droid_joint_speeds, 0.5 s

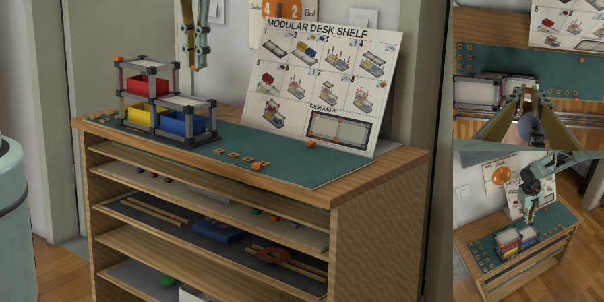R joints -14 35 104 -2 41 17, 763 175 215, 0 -2 -100, -4 -100 2, 17. Torso joints 162. Camera -450 -1080 558, 69 65 -32, 69 -73 -1

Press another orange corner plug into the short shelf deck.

[-0.27, 0.04, -0.24, 0.00, 0.21, 0.21, 1.00, 0.000]
